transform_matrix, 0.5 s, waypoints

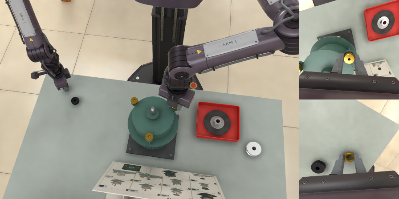R 299 -428 18, 0 0 -100, -86 -51 0, 25. L 413 79 231, 0 0 -100, 31 95 0, 26. Base. Camera 842 75 1178, -42 -8 -90, -16 99 -2
right matrix: 0.513 -0.858 -0.003 0.299 -0.858 -0.513 0.000 -0.428 -0.002 0.002 -1.000 0.018; gripper: 0.025
left matrix: -0.952 0.306 0.003 0.413 0.306 0.952 0.001 0.079 -0.002 0.002 -1.000 0.231; gripper: 0.026
base: 0.000 0.000 0.000

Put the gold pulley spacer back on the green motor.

right matrix: 0.692 -0.722 0.001 0.337 -0.722 -0.692 0.000 -0.397 0.000 0.000 -1.000 0.113; gripper: 0.012
left matrix: -0.164 0.986 0.001 0.413 0.986 0.164 -0.002 0.080 -0.002 0.001 -1.000 0.231; gripper: 0.012
